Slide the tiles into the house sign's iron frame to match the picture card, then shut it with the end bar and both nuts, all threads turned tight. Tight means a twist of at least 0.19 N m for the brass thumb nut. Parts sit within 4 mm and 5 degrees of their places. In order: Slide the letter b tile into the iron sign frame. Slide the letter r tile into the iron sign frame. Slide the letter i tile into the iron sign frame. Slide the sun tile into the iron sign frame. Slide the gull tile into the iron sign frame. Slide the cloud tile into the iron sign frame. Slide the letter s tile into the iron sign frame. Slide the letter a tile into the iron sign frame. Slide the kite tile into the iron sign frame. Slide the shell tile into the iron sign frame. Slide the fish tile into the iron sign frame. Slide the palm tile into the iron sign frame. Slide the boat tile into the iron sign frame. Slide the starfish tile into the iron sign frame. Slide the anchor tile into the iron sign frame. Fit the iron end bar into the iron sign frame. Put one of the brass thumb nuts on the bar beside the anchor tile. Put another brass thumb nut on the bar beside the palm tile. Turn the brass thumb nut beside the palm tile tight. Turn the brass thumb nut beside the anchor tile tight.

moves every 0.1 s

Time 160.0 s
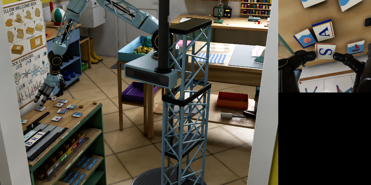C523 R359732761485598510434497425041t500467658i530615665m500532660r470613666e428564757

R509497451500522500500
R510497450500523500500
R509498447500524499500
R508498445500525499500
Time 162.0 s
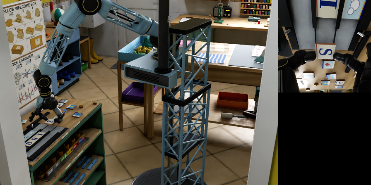C523 R372734687500598519406494533041t500467658i530614666m500532660r470613666e435569685

R500514500501500504500i500502499r500502498
R501510501501500502500r500502498
R501506502i500502498r500502498
R501503500500500501500i500501499r500502499
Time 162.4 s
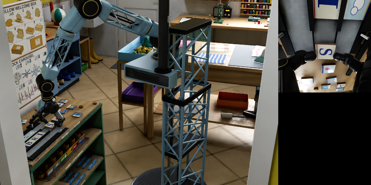C523 R372738687497598520406490534041t500467658i530616665m500532660r470615664e435572681

Rt500501499r500502499
R501500500
R503499499i500501499
R502500499499500498500
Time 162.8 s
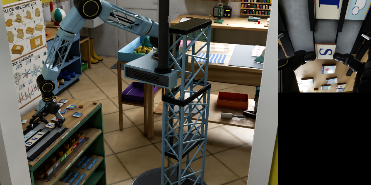C523 R373739687496598520406490534041t500467658i530617663m500532660r470617663e435572681

R500501500498500494500
R499502501498500493500m500499499
R499501501t500499500m500499500
R500499500499500499500i500500501m500501500
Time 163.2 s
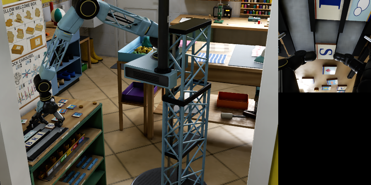C523 R372739687503598518406497534042t500467657i530617663m500532660r470617663e432573686

Rt500498500
R500500501m500502500
Rt500496501i500502498m500503501r500503498
Ri500503497m500502500r500504497
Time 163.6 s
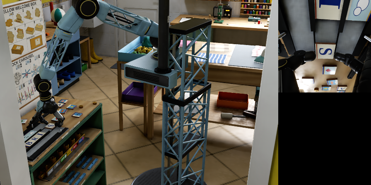C523 R373739687503598517406497534045t500466657i530618663m500534660r470618663e431573686

hold
Ri500504497r500502498
Ri500504497r500503497
R501497500r500503497
